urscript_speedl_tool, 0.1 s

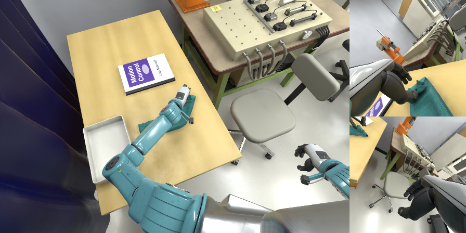R 440 728 179, 0 100 0, 19 0 98, 31, tips 15 24 124, 21 70 125, 4 70 125. L 29 814 522, 14 90 42, -27 44 -86, 30, tips 16 -23 124, 21 -69 125, 4 -69 125. Base. Camera 1616, -3 89 45, 100 3 0

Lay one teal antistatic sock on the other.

speedl(in_tool([0.000, 0.000, 0.000, 0.00, 0.00, 0.00]), a=5) # right
rq_move(172) # right
set_thumb([0.000, 0.000, 0.000]) # right
set_index([0.000, 0.000, 0.000]) # right
set_middle([0.000, 0.000, 0.000]) # right
speedl(in_tool([0.003, -0.042, -0.037, -0.70, 0.00, 0.09]), a=5) # left
rq_move(170) # left
set_thumb([0.000, 0.000, 0.000]) # left
set_index([0.000, 0.000, 0.000]) # left
set_middle([0.000, 0.000, 0.000]) # left
set_base([0.000, 0.000, 0.00])
